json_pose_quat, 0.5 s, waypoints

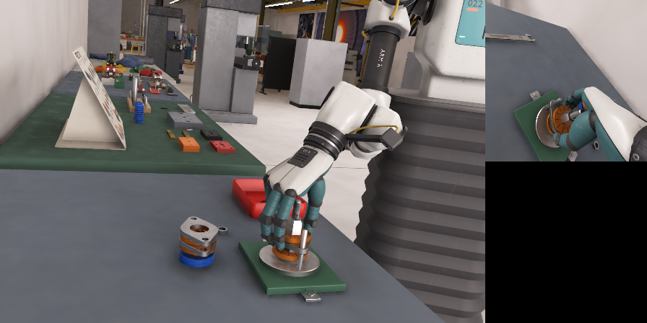R 509 -317 57, 0 -1 -100, 80 -61 0, 51, tips 16 13 124, 24 80 125, 6 79 125, -10 43 56, -22 42 51. Base. Camera 1173 -292 333, -95 -17 -25, -20 97 11
{"arm": {"position": [0.509, -0.317, 0.057], "rotation": [0.002, 0.896, 0.444, -0.002], "gripper": 0.051, "thumb": [0.016, 0.013, 0.124], "index": [0.024, 0.080, 0.125], "middle": [0.006, 0.079, 0.125], "ring": [-0.010, 0.043, 0.056], "little": [-0.022, 0.042, 0.051]}, "base": [0.000, 0.000, 0.000]}

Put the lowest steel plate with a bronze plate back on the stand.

{"arm": {"position": [0.509, -0.317, 0.045], "rotation": [0.004, 0.895, 0.446, -0.006], "gripper": 0.037, "thumb": [0.018, 0.035, 0.120], "index": [0.023, 0.069, 0.124], "middle": [0.006, 0.068, 0.122], "little": [-0.021, 0.041, 0.051]}}
